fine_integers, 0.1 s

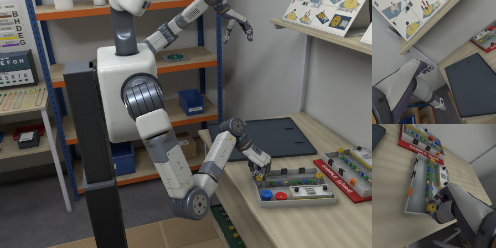R 468 -149 53, -1 -1 -100, 83 -56 -1, 9, tips 10 29 124, 20 62 126, 6 45 69, -10 42 62, -21 40 56. L 551 297 464, 0 0 -100, -100 0 0, 96, tips 15 12 123, 21 -106 124, 4 -106 125, -13 -107 122, -28 -104 102. Base. Camera -9 -1138 814, 19 88 -44, 97 -23 -6
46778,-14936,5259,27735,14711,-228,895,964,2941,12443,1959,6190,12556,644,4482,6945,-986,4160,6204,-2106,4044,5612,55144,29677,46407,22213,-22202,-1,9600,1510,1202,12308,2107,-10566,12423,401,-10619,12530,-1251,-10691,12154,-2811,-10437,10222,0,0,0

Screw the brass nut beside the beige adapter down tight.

46766,-14936,5252,27741,14702,-237,0,1792,3998,12124,1766,5244,12257,644,4476,6859,-992,4156,6169,-2105,4050,5569,55143,29679,46409,22210,-22202,-2,9600,1510,1202,12308,2107,-10566,12423,401,-10619,12530,-1251,-10691,12154,-2811,-10437,10222,1,3,-1
